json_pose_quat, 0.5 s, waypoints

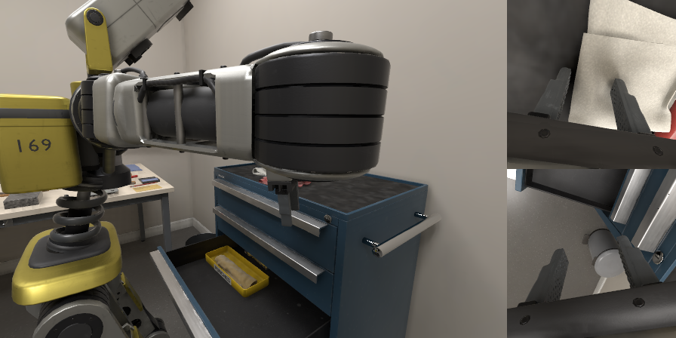R 348 -269 421, 18 1 -98, 83 54 15, 56. L 610 175 413, 13 -10 -99, 7 -99 11, 46. Base. Camera 8 -626 614, 55 81 -20, 83 -56 0
{"right": {"position": [0.348, -0.269, 0.421], "rotation": [0.074, 0.476, 0.875, 0.047], "gripper": 0.056}, "left": {"position": [0.610, 0.175, 0.413], "rotation": [0.051, 0.996, 0.038, 0.063], "gripper": 0.046}, "base": [0.000, 0.000, 0.000]}

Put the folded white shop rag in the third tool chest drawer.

{"right": {"position": [0.349, -0.269, 0.421]}, "left": {"position": [0.611, 0.174, 0.411], "rotation": [0.049, 0.996, 0.040, 0.065], "gripper": 0.043}}
